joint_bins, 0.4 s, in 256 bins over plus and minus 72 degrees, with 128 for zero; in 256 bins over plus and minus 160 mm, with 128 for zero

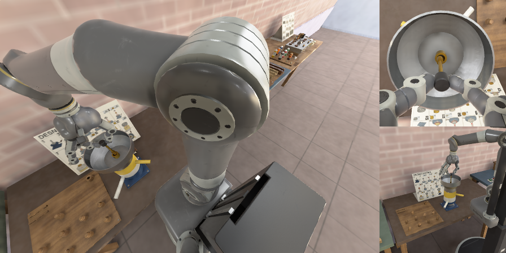R joints -14 -4 15 110 -22 86 -78, 409 210 359, 1 3 -100, 14 99 3, 16, tips 0 -23 175, 30 95 176, 0 17 178, -30 95 176. Torso joints 701. Base. Camera -4 108 793, 45 -39 -80, -65 -76 0

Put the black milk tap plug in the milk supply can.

128 129 128 132 130 122 130 3 128 128 128 128 128 128 128 128 128 128 128 128 128 128 128 128
